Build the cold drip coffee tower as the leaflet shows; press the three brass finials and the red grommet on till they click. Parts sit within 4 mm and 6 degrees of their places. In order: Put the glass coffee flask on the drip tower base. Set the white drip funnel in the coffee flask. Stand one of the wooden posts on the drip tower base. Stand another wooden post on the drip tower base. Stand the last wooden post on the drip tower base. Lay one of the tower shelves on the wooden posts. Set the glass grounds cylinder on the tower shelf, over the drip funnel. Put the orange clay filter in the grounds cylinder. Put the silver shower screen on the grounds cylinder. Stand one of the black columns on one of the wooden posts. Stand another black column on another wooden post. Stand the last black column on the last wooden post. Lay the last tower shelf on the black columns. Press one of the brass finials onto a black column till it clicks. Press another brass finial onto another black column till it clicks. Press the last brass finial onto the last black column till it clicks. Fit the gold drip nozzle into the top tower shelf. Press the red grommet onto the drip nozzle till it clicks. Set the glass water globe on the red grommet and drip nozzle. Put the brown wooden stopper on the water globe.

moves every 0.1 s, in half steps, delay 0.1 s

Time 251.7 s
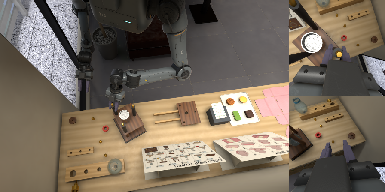C564 R402736371488559420401491508036e395684502 L455724337481586453407499536025e551693383

hold
hold
hold
hold
hold
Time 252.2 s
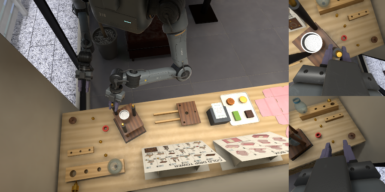C564 R402736371488559420401491508036e395684502 L455724337481586453407499536025e551693383

hold
hold
hold
hold
L500474500
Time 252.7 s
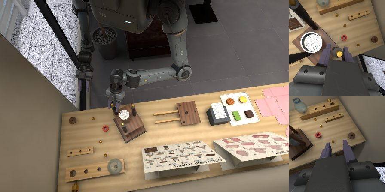C564 R402736371488559420401491508036e395684502 L455725337481586453407499536036e551693383

L500450500
L499442502
L500442500
L500440500e453516531
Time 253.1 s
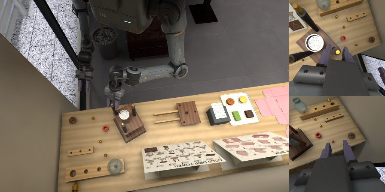C564 R402736371488559420401491508036e395684502 L455716337480586453407499537036e547696389

L501438498
L502430492
L507420483500498500500
L517424465496496507500
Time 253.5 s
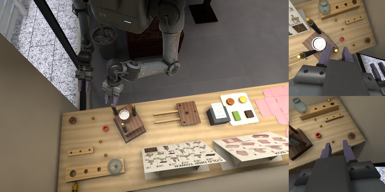C564 R402736371488559420401491508036e395684502 L456702336480586453407499537036e535699396

L525438447491492516490
L534454429487488523500
L538466418483486528500
L537476413482484530500
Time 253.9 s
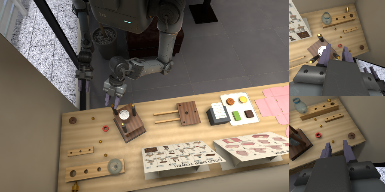C564 R402736371488559420401491508036e395684502 L461688325474581448406490532036e528700399

L532480416482484530500
L522484427482484530500
L516488442480484531500
L512490447480484531500
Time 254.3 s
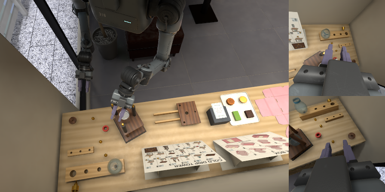C564 R402736371488559420401491508036e395684502 L467684307464567435407472523026e526701404

L510490449482486532500
L504490453482486532500e536496505
L502490461482484532500
L504492466482484530500
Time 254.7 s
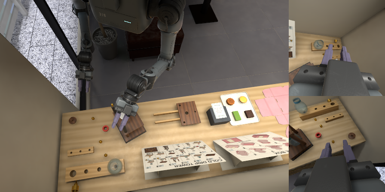C564 R402736371488559420401491508036e395684502 L469681296458548423414453518026e534700405

L503494471483486528500
L501496471487492521500
L504498468492496512500
L503498476
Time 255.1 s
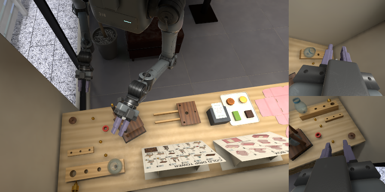C564 R402736371488559420401491508036e395684501 L470680289458530414423438516026e535700407

L500500492499498502500
hold
L499500502
hold
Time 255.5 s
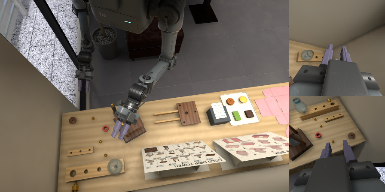C564 R402736371488559420401491508036e395684501 L470680286459528413424436516026e534700406

B498504498
B495510494
B491517489
B488525485
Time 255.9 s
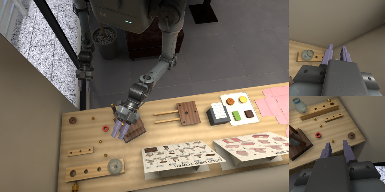C564 R403736371487559420401491509036e398684502 L470679287458528414425436516026e536700406

B485532481
B481537477
B478543473
B477548471
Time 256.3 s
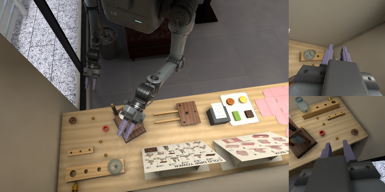C564 R414736376483559421401491515036e416684508 L477679288453528416426437521026e549700403

B475552468
B473556465
B471560463
B470562463
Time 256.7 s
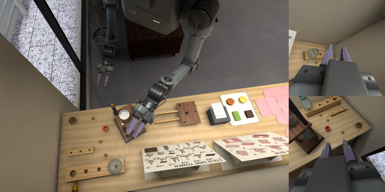C564 R433736384475559423403491524036e448684515 L487679290445528421428437528026e570700398

B470563462
L500500500 B470563461
B470563461
B470562462
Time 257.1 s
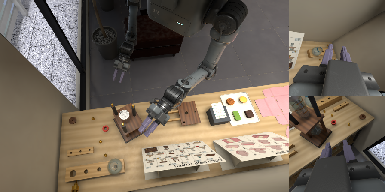C564 R458736391467559426407491535036e487684519 L500680291436528428432437536026e595700388

B471560463
B473557464
B475553467
B476549470
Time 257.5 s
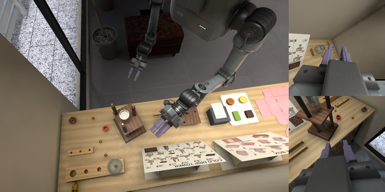C564 R482736395458559431412491546036e525684518 L512680291429528436436437544026e617700376

B478545473
B481539476
B484532480
B487526484
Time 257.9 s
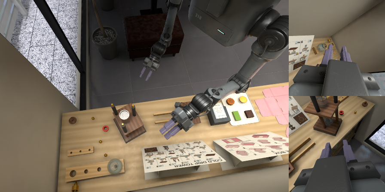C564 R500736395453559435416491553036e554684515 L522680289423528442440437549026e633700366

B490519488
B494512492
B497505497
hold
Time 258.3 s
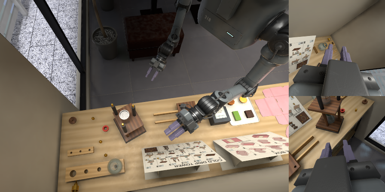C564 R509736395450559436418491557036e567684512 L525680288421528445442437551026e640700361

hold
hold
hold
hold
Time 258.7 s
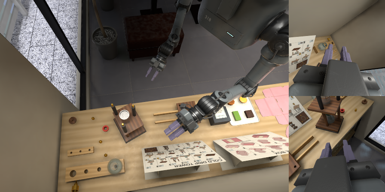C564 R508736395450559437418491557036e567684512 L525680289421528445442437551026e641700361

hold
R522512496499498504500
R544524495500494508490
R541522496499488516500
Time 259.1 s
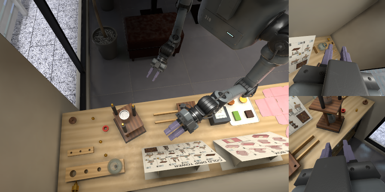C564 R511738395450558436417490555036e568684512 L525680289421528445442437551026e641700361

R523512494498484527500
R514506496497480529500
R516508495496480528500
R520512496496480528500
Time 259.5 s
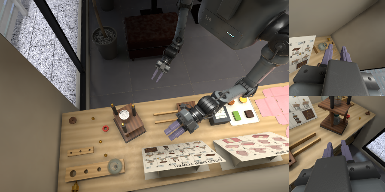C564 R517740394449547428414475545026e570683513 L525680289421528445442437551026e641700361

R523512494497480529500
R525512493497480529500
R527516494497480529500
R529518494497480529500
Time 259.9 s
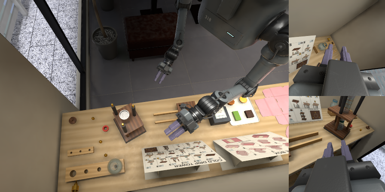C564 R522743392451535420416457532026e567683514 L525680289421528445442437551026e641700361

R531520493496480528500
R533520494496480528500
R533520494497480529500
R535522496497480529500
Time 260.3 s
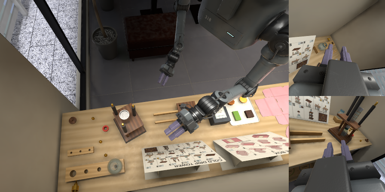C564 R529747391458523412423440522026e564684513 L525680289421528445442437551026e641700361

R535522496497480529500
R535522496497480529500
R535524496497480529500
R541528496497478529500
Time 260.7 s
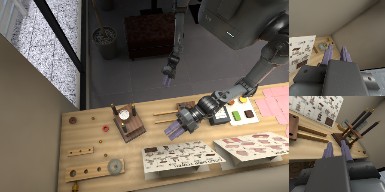C564 R537752390468513406436424512026e561687510 L525680289421528445442437551026e641700361

R547532496497478529500
R551536497497480529500
R553540498497480529500
R554542500497480529500
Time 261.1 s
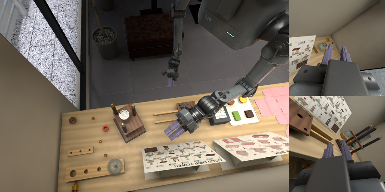C564 R547760389481505402453412505026e558690504 L525680289421528445442437551026e641700361

R554542500497480529500
R552542499497480529500
R551540499497480529500
R547536498497478529500
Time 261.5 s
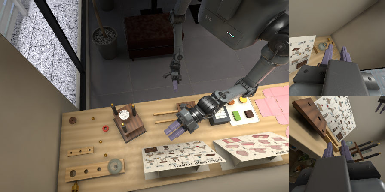C564 R559769389495500400473404501026e557694495 L525680289421528445442437551026e641700361

R543532496497478529500
R536528492497480529500
R535526488498482527500
R543530469499488516500
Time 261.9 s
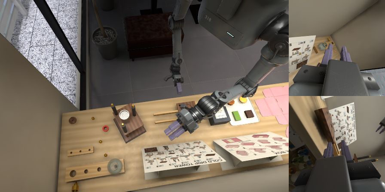C564 R568776388511499401495400501026e554697486 L525680289421528445442437551026e641700361

R549534450500494506500
R540524443
R520512454
R503506478
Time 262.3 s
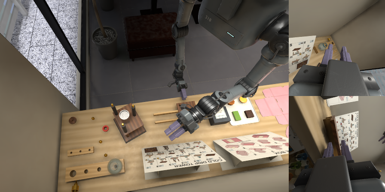C564 R577781378515499401500400501026e560700470 L526680288421528445442437551026e641700361

R499502496502500501500
hold
hold
hold
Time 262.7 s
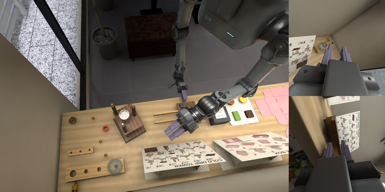C564 R577782376515500401500400501026e560701467 L525680289421528445442437551026e641700361

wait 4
R503500484
R504498466
R506498460
R506500468
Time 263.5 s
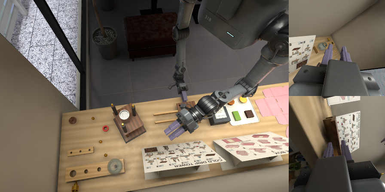C564 R577782373515500401500400500026e561701464 L525680289421528445442437551026e641700361

R503500484
hold
hold
R499502502500500500474
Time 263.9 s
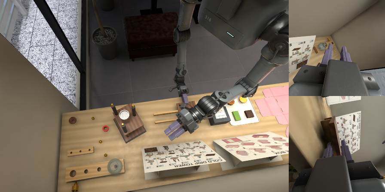C564 R578781368515499401500400501026e562701461 L525680289421528445442437551026e641700361

hold
hold
hold
hold
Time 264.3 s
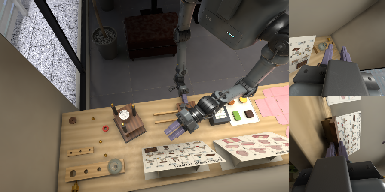C564 R578782369515499401500400501012e562701460 L525680289421528445442437551026e641700361

hold
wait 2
R497476501
R495456511
R483458547
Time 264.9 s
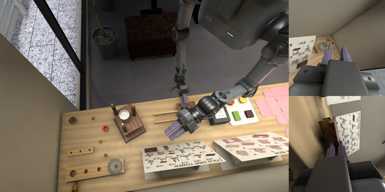C564 R578778368515500401500400500012e560701464 L526680288421528445442437551026e641700361

R472474577
R465488592
R465494594
R463496591
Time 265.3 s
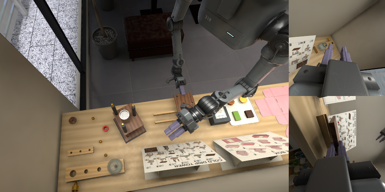C564 R572774385515500401500400500012e552698483 L525680289421528445442437551026e641700360

R463496591
R463496593
R463496593
R463496591
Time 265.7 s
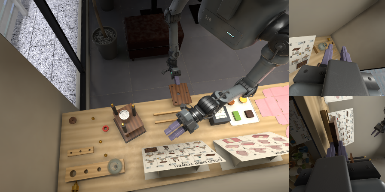C564 R564773406515500401500400500012e548693496 L525680289421528445442437551026e641700360

R465496587
R470498577
R477498560
R488498532
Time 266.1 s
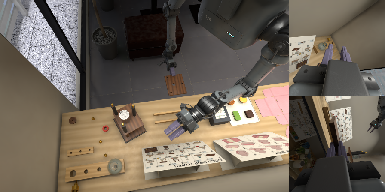C564 R557773424515500401500400500012e546688505 L525680289421528445442437551026e641700360

R497498510
hold
hold
B500499500
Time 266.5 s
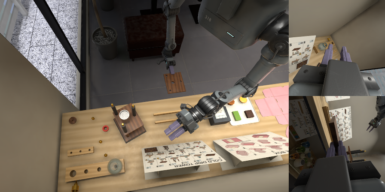C564 R556773427515500401500400500012e546687507 L525680289421528445442437551026e641700361

B503496503
B507491507
B512484511
B517477516
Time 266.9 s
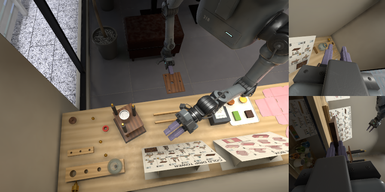C564 R553773427516500401500400500012e543687507 L524680288422528444441437550026e639700361

B522471521
B526466525
B530461528
B534457531
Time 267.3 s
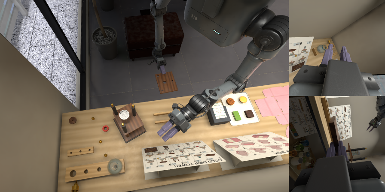C564 R536773427523500403500400500012e523687506 L517680287426528439438437546026e628700367

B537453534
B539450537
B541448539
B543446540
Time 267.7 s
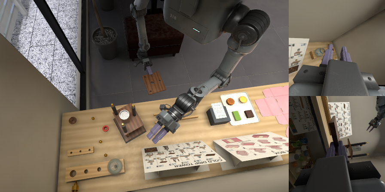C564 R510773425533500406500400500012e490687503 L506680284433528432434437539026e608700375

B543446540
B543445541
B543446540
B542447539
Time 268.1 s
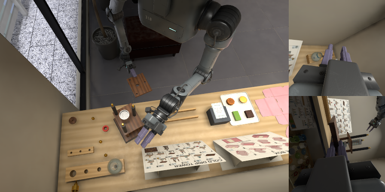C564 R480773420545500411500400500012e451687494 L493680279442528424429437531026e584700382

B540450537
B537453535
B534456532
B531460529
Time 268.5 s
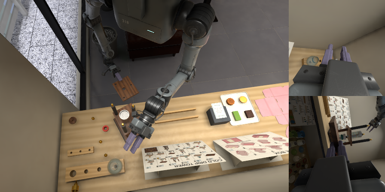C564 R453773411554500416500400500012e415687481 L483680272451528418426436523026e561700385

B527465526
B523470522
B518476517
B513482513
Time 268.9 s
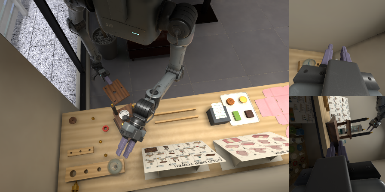C564 R436773403561500420500400500012e391687470 L476680268457528414425436517026e544700386

B508489508
B504495503
hold
hold
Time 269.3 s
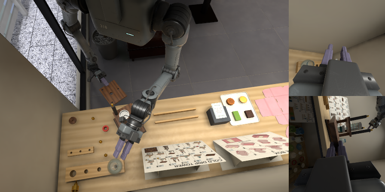C564 R432773401562500422500400500012e383687466 L474680266459528413424437516026e538700386

hold
hold
R500462500
R501424498
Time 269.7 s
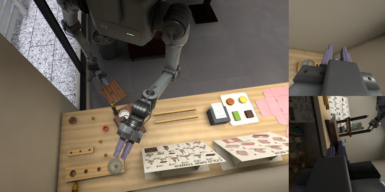C564 R432772401562500422500400500012e384687466 L474680266459528413424437516026e538700386

R501402498
R506390495
R514386490
R519388485
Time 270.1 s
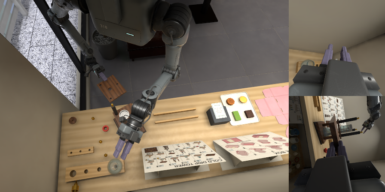C564 R433750400562501422501400499012e368674472 L474680266459528413424437516026e538700386

R527392479
R538396472497502497500
R553408464499504497500
R564418457499504497500
